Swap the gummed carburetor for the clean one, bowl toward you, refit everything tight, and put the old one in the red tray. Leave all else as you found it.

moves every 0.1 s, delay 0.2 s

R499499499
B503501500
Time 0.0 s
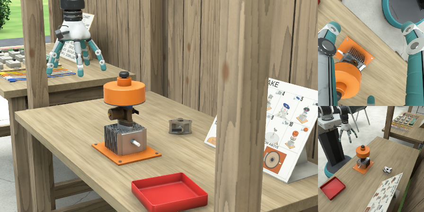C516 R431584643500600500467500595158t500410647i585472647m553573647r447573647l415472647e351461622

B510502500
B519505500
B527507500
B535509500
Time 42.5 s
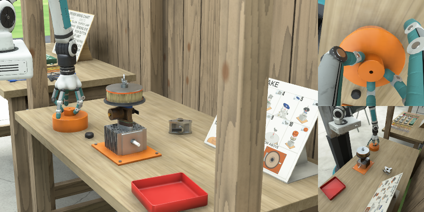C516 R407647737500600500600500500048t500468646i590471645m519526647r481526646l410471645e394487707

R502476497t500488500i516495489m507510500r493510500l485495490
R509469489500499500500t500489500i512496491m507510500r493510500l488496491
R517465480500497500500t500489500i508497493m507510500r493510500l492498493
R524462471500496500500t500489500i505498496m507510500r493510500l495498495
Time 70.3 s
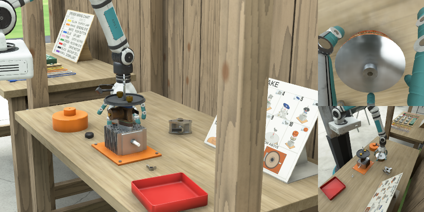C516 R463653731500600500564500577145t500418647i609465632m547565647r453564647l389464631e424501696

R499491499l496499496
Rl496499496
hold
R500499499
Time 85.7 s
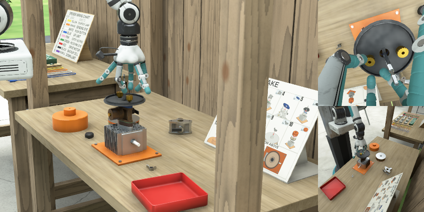C516 R473606662500600500563500578035t500475646i611464631m515520647r485521647l388463630e408466651

R497517520
R513513504
R525504482
R512502479t500504499
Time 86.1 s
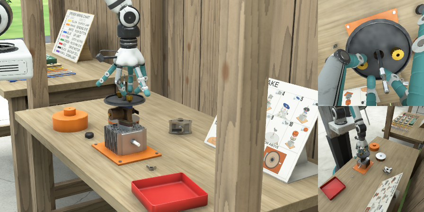C516 R472610666500600500562500578035t500474646i611464631m515520647r485521647l388463630e411468654

R486506489t500509498
R481503496t500503500
R491500499t500501500
Rt500499500
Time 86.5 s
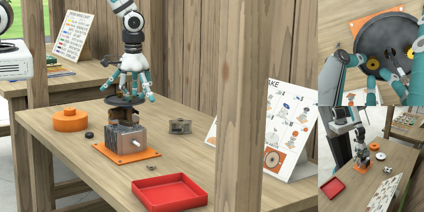C516 R475613661499600500563500578035t500475647i611464631m515520647r485521647l388463630e414469652

hold
hold
hold
Rt500504500m498497500r502496500l499500499
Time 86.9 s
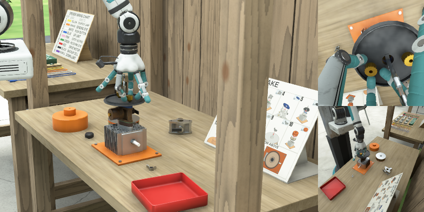C516 R473613661500600500563500578034t500475647i611464631m515520647r485521647l388463630e413469652

R499499499t500505500m497496500r503495500
Rt500505500m497496500
Rt500505500m497496500r504495500
Rt500505500m497496500r504495500
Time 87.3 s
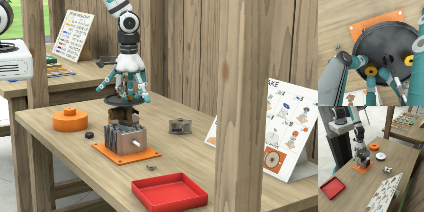C516 R473613661500600500563500578026t500479647i611464631m513517647r488517647l389464631e413469651

Rt500505500m497496500r504495500
Rt500505500m497495500r504495499
Rt500502499m499498499r502497498
Rt500506496i499500500m496495496r504494496l500500499
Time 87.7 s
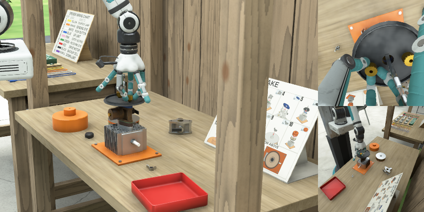C516 R473613661500600500563500578018t500483647i611464631m511515647r490514648l389464631e413469651

Rt500510493i496501503m494493494r506492494l503501503
R499499499t500512493i494502505m494492494r506491494l506502505
R499497499t500511494i494502505l506502505
R499496499i496501503l506502504
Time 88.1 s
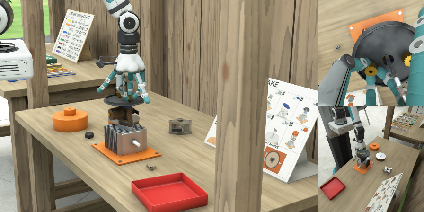C516 R473613661500600500563500578016t500484646i605466636m510513646r491512647l393465635e413469651

R499495499m495493496r507492495l505502504
R499495499i498501501l504501503
R499494499l505502503
R499494499i497501502r507492494l501500501
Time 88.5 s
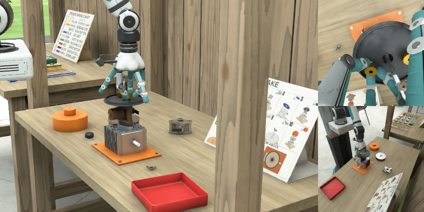C516 R473612661500600500563500578016t500484646i601467639m510513646r491512647l399467639e412468651

R500493499i495501503
R500494499l502501501
Rl501501501
hold
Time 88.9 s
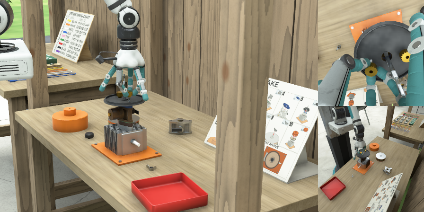C516 R473609661500600500563500578016t500484646i597468642m510513646r491512647l400467640e410467651

Ri498501501r506492495l501500501
Rl499499499
hold
R499497500i498501501
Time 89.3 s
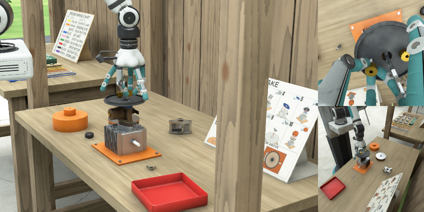C516 R473609661500600500563500578016t500484646i594469643m510513646r491512647l402468642e410467651

R499488500
R502478500500501500500
R514473502500503500500
R530475505500504500500
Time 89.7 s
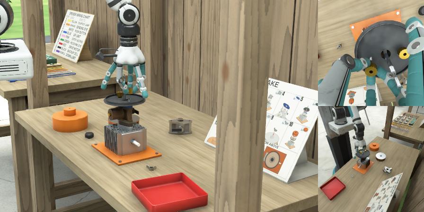C516 R473606661500600500563500578016t500484646i592470644m510513646r491512647l403468642e408466651

R546487509500505500500
R556502511500507500500
R557518511500507500500
R552530510500507500500
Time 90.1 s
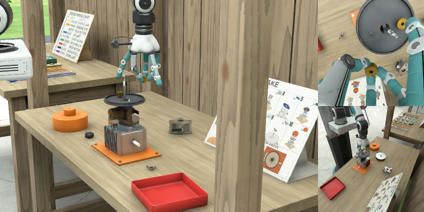C516 R489598664500600500568500573016t500484646i592470644m510513646r491512647l404468642e410467651

R544540508500507499500
R536548507501507499500
R529554506501507499500
R522557504500507499500
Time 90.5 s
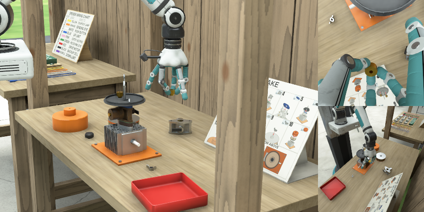C516 R513616669499600500577501564016t500484646i592470644m510513646r491512647l404468642e435489656

R515557502500506498500
R509555501500506498500
R505549501500505499500
R502542500501504499500
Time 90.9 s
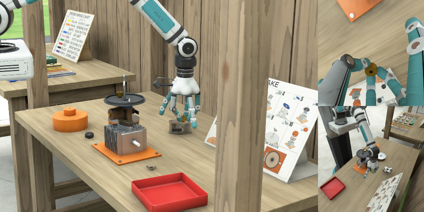C516 R521641670499600500583501556016t500484646i592470644m510513646r491512647l404468642e447509658

R501535500501503499500
R500528499500502499500
R499521499
R498514500
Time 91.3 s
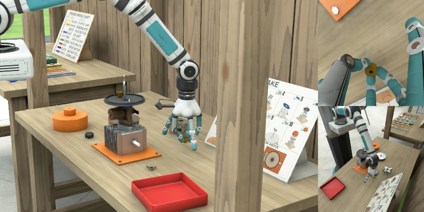C516 R522656670499600500585501552016t500484646i592470644m510513646r491512647l404468642e451520658

R499507500
hold
hold
hold
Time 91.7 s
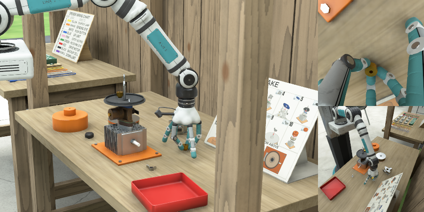C516 R522662670500600500585500552016t500484646i592470644m510513646r491512647l404468642e452525659

R499499499500501500500t500505498m497496498r503496498l498500499
Rt500501500m500499500r500499500l499500500
Rt500499500m500501500r500501500
R499498500500501500500r500501499
R499497500t500499499m501501499r500501499
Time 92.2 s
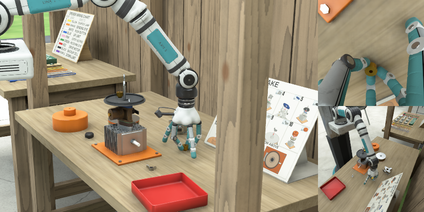C516 R522662670500600500586500551018t500483647i592470644m511514647r490513647l403469642e452525659

R500496499t500499499i501500499r499501499
R500495499t500495500i504499498m503504500r496505500l498499499
R499491499t500493500i512496492m504506500r495507500l491497494
R499483500500501500500i513496492l488496491
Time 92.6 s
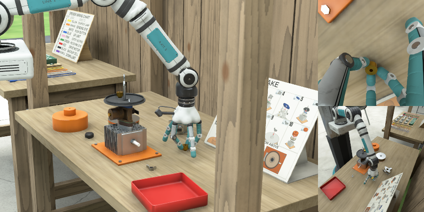C516 R522661670500600500586500551021t500481646i592470644m511515646r490514646l403468642e452525659

R499474500i513496491m502503500
R497464500500503500500i510496492l493498494
R496454500500504500500i507498494
R492446500500505500500l496499496
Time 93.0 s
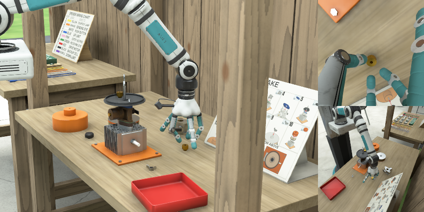C516 R521653670500600500587500549034t500475646i607466635m515520646r485521647l392465634e451519659

R488441500500506500500i503499497
R481439501500506501500
R475441502500505501500l498499498
R468445502500505501500
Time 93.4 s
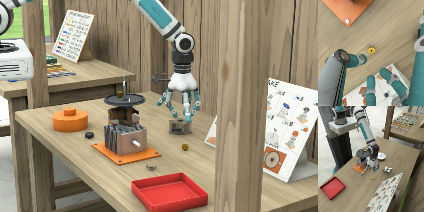C516 R516625671500600500591500541035t500475646i612464630m515520646r485521647l391465633e440495657

R462449502500506501500
R455455503500506501500l496499496
R450462504500506501500
R444471504500506501500
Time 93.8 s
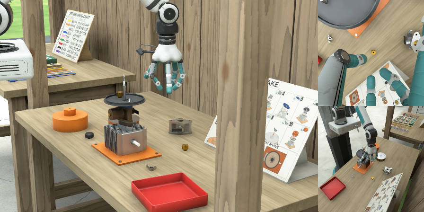C516 R502605672500600500594500534035t500475646i613463629m515520646r485521647l392465633e427480656

R441480504500506501500
R441491504500506501500
R446504504500505501500
R461519503500504501500
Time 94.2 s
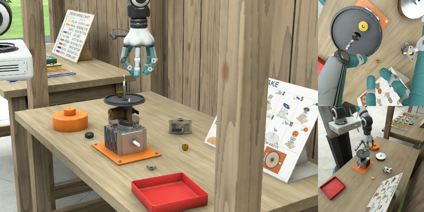C516 R478593675501600500597499525035t500475646i613463629m515520646r485521647l392465633e406465655

R478530501501503501500
R491533499
R498529499
R499523499
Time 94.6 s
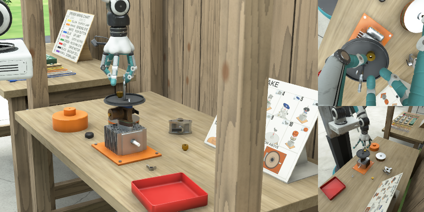C516 R463605676500600500598500520035t500475646i613463629m515520646r485521647l392465633e402464656

R499516499
R499507498
R499501498
hold
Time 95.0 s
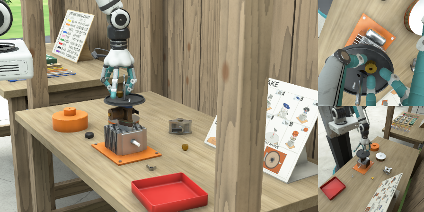C516 R463612676500600500598500520035t500475646i613463629m515520646r485521647l392465633e407466658

hold
R508499512
R516499519
R515499496
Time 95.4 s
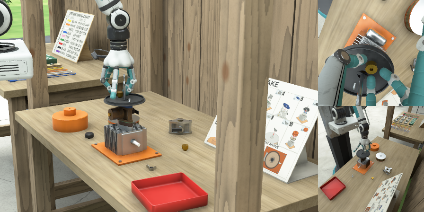C516 R465612678500600501598500520035t500475646i613463629m515520646r485521647l392465633e408467659

R509497471
R497488478
R487483503t500510497
R492496521t500504499
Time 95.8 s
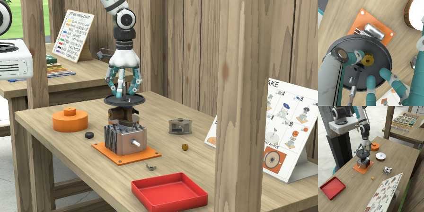C516 R468611674499600501598500519037t500472647i613463629m515520646r485521647l392465633e408467656

R505512521t500501500
R512513495
R509503470500500500500t500499500
R497489476t500503499
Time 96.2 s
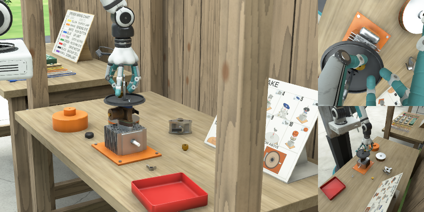C516 R468612680499600500598501519037t500472647i613463629m515520646r485521647l392465633e410468659

R488482500t500509497
R492496520
R505513522t500501500
R512513495
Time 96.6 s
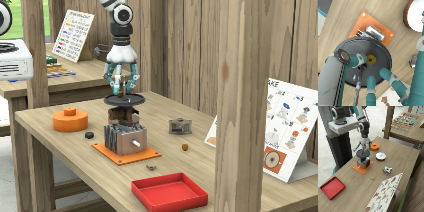C516 R465609678500600500598500519035t500475646i613463629m515520646r485521647l392465633e407466658

R509502469
R497488476
R488482501t500509497
R492496521
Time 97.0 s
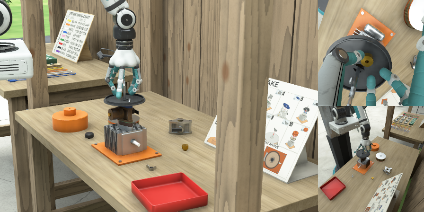C516 R468611674499600501598501519037t500472648i613463629m515520646r485521647l392465633e408467656

R505513522t500501500
R512513495t500499500
R509502469
R497488475t500503499
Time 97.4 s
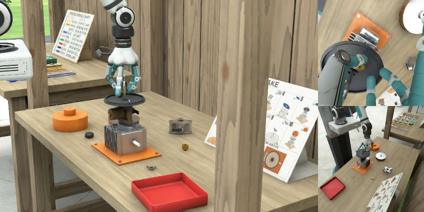C516 R467612681500600500598500520035t500475647i613463629m515520646r485521647l392465633e409468660

R488482500t500510497
R492495521
R505512523t500501500
R512513495
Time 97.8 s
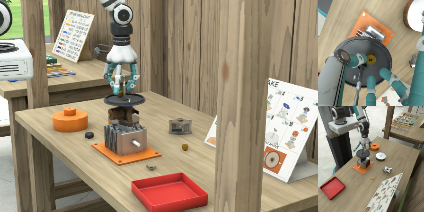C516 R465608677500600501598500519035t500475646i613463629m515520646r485521647l392465633e406466657

R509502469
R496489476
R487482501t500508497
R492496521
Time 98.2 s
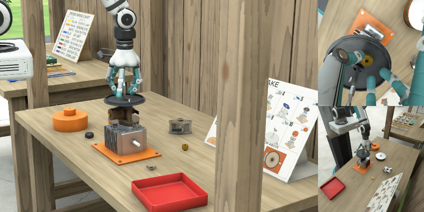C516 R468610674499600501598501519037t500472648i613463629m515520646r485521647l392465633e408467656

R505513522t500501499
R512513495t500499500
R510502469
R497488475
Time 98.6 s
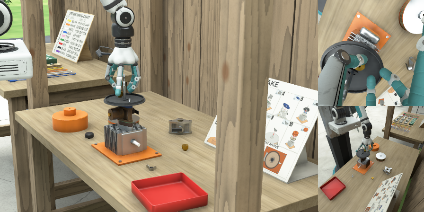C516 R467612681500600500598500520035t500475646i613463629m515520646r485521647l392465633e409468660

R488482500t500510497
R492496521
R505512522t500501500
R512513495
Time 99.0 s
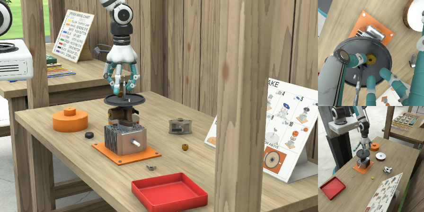C516 R465608677500600501598500519035t500475646i613463629m515520646r485521647l392465633e406465656

R509502469
R496489476
R487482501t500509497
R492495520
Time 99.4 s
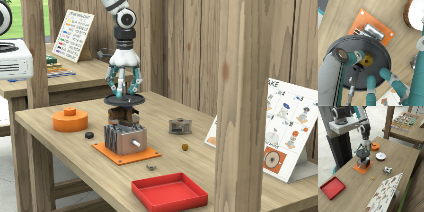C516 R468611674499600500598501519039t500469648i613463629m515520646r485521647l392465633e410468658

R505512522t500501500
R512513495
R509503469
R497489475t500503499
